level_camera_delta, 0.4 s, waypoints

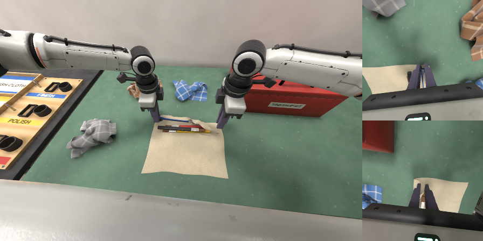R 152 410 279, 0 100 0, -11 0 -99, 14. L -107 447 335, 0 100 0, 2 0 100, 13. Base. Head 6 54. Camera 1268, 0 81 58, 100 0 0

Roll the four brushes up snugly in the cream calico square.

R494523510500500500500 L500500500500501501499 B500500500
